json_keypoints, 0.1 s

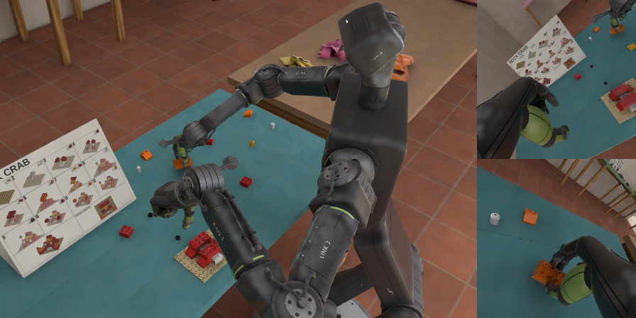R 594 -219 44, 1 -1 -100, 65 -76 2, 26, tips 15 25 124, 24 65 125, 6 66 125, -10 40 60, -21 41 54. L 401 288 335, 0 0 -100, -90 44 0, 22, tips 15 -21 124, 15 -73 125, 6 -44 74, -10 -40 66, -22 -40 59. Base. Camera 93 977 1164, 18 -74 -65, -96 -27 4
{"right": {"points": [593.0, -217.1, 163.6, 579.1, -201.3, 43.3, 608.8, -236.0, 44.0], "thumb": [14.6, 25.0, 124.0], "index": [23.8, 65.4, 125.2], "middle": [5.7, 65.8, 124.8], "ring": [-9.7, 40.3, 60.0], "little": [-20.8, 40.5, 54.2]}, "left": {"points": [401.1, 288.6, 454.6, 381.6, 297.5, 334.7, 419.8, 278.8, 334.6], "thumb": [14.6, -20.9, 124.2], "index": [14.9, -73.2, 125.1], "middle": [6.2, -43.5, 74.0], "ring": [-10.0, -40.2, 65.7], "little": [-21.6, -39.6, 59.3]}, "base": [0.0, 0.0, 0.000]}

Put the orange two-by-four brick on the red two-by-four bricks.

{"right": {"points": [564.1, -166.7, 177.4, 552.0, -159.5, 57.2, 577.4, -176.6, 57.6], "thumb": [17.7, 55.1, 113.7], "index": [21.5, 48.8, 119.4], "middle": [5.2, 51.2, 118.9], "ring": [-9.7, 40.8, 57.3], "little": [-20.9, 40.4, 52.5]}, "left": {"points": [401.3, 288.4, 454.6, 381.7, 297.5, 334.6, 420.1, 278.7, 334.6], "thumb": [14.7, -20.8, 124.2], "index": [14.8, -72.8, 125.0], "middle": [6.0, -43.7, 74.5], "ring": [-10.0, -40.2, 65.8], "little": [-21.4, -39.6, 59.3]}, "base": [0.1, 0.0, 0.000]}
